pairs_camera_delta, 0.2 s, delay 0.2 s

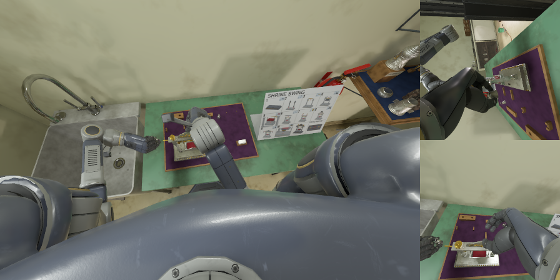R -85 -61 560, -42 27 87, 19 -91 37, 24, tips 15 27 124, 24 66 125, 6 67 126, -10 41 66, -21 38 59. L -261 5 681, 50 -28 81, -75 -61 25, 7, tips 15 -31 124, 16 -60 126, 6 -45 63, -10 -42 56, -22 -41 51. Base. Head -9 67. Camera 824, 0 -39 -92

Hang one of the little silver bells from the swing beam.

R: position x=+0 y=+0 z=+0 grip=-1 thumb thumb_x=+0 thumb_y=+0 thumb_z=+0 index index_x=+0 index_y=+1 index_z=+0 middle middle_x=+0 middle_y=+0 middle_z=+0 ring ring_x=+0 ring_y=+0 ring_z=+0 little little_x=+1 little_y=+0 little_z=-1 | L: position x=+25 y=+9 z=-22 rotation rx=+0.1 ry=+2.0 rz=+4.9 grip=-7 thumb thumb_x=+1 thumb_y=-9 thumb_z=-2 index index_x=+1 index_y=+9 index_z=-3 middle middle_x=+0 middle_y=+1 middle_z=+0 ring ring_x=+0 ring_y=+0 ring_z=+0 little little_x=+0 little_y=+0 little_z=+0 | base forward=+0 left=+0 turn_left=+0.0 | head pan=+0.0 tilt=-0.1
